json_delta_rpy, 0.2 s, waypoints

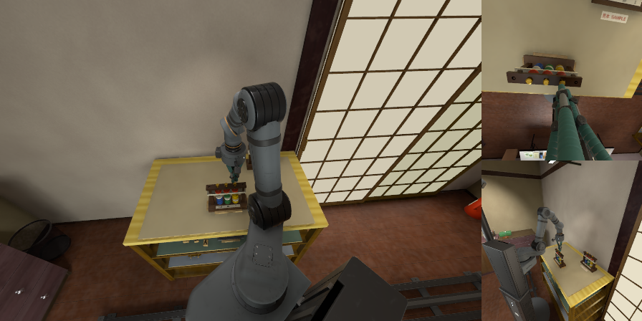R 420 -203 230, 1 0 -100, 23 -97 1, 3. Base. Camera 3 115 865, 54 -46 -70, -65 -76 0

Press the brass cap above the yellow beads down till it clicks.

{"arm": {"position": {"x": -22.7, "y": 26.5, "z": 13.3}, "rotation": {"roll": -0.1, "pitch": 0.7, "yaw": -8.5}, "grip": 0.33}, "base": {"forward": 0.1, "left": -0.1, "turn_left": 0.0}}
